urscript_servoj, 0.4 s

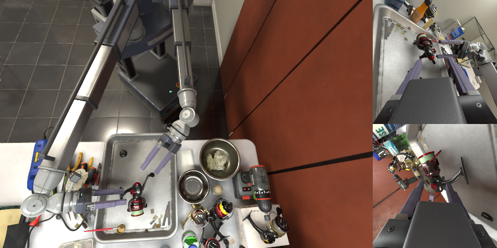R joints 57 236 220 62 -103 30, 657 -734 82, 60 66 -45, -69 13 -71, 51. L joints -42 199 204 64 -46 -15, 667 -594 115, 8 -94 -32, -53 -31 79, 60. Torso joints 443. Camera 787 -590 768, -21 31 -93, 73 68 6
servoj([0.9974, 0.236, 0.220, 1.0837, -1.8009, 0.5179]) # right
rq_move(94) # right
servoj([-0.7334, 0.199, 0.204, 1.1146, -0.8016, -0.2577]) # left
rq_move(64) # left
set_torso([0.443])

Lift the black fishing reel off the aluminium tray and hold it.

servoj([0.9805, 0.238, 0.225, 1.0859, -1.8002, 0.2039]) # right
